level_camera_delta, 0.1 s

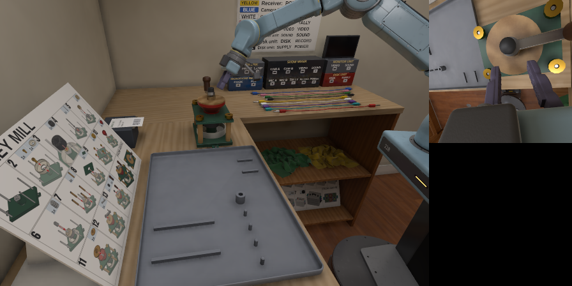R 27 256 832, -48 84 -27, -15 22 96, 36. Camera 451, 0 50 86, 100 0 0

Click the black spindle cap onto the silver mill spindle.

R498501498500500500500
